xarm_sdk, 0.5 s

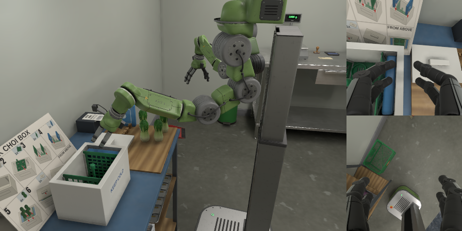R 361 -486 187, 10 -11 -99, -77 -64 -1, 126, tips 18 -74 147, 18 74 147, -18 74 147, -18 -74 147. L 553 382 197, 57 -4 -82, 12 -99 12, 33, tips 18 25 146, 18 -24 147, -18 -31 147, -18 31 146. Base. Camera -26 1199 759, 28 -86 -44, -95 -31 -1
right.set_servo_cartesian([361.0, -485.6, 187.1, -179.3, -8.6, -50.5])
right.set_gripper_position(850)
right.move_thumb(18.4, -73.9, 146.7)
right.move_index(18.4, 73.7, 146.7)
right.move_middle(-18.4, 73.7, 146.7)
right.move_ring(-18.4, -73.7, 146.7)
left.set_servo_cartesian([553.5, 382.1, 197.2, 171.3, -33.9, 11.7])
left.set_gripper_position(223)
left.move_thumb(18.4, 24.6, 146.2)
left.move_index(18.4, -24.5, 146.8)
left.move_middle(-18.4, -31.3, 146.6)
left.move_ring(-18.4, 30.9, 146.4)
base.move(0.0, 0.0, 0.0)

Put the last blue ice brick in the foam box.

right.set_servo_cartesian([361.0, -485.5, 186.8, -179.3, -8.6, -50.5])
right.move_index(18.4, 73.6, 146.7)
left.set_servo_cartesian([567.1, 342.3, 221.0, 172.2, -34.1, 11.3])
left.set_gripper_position(185)
left.move_thumb(18.4, 21.6, 145.6)
left.move_index(18.4, -19.0, 145.3)
left.move_middle(-18.4, -23.0, 145.6)
left.move_ring(-18.4, 23.3, 145.8)
base.move(0.2, 0.1, 0.0)
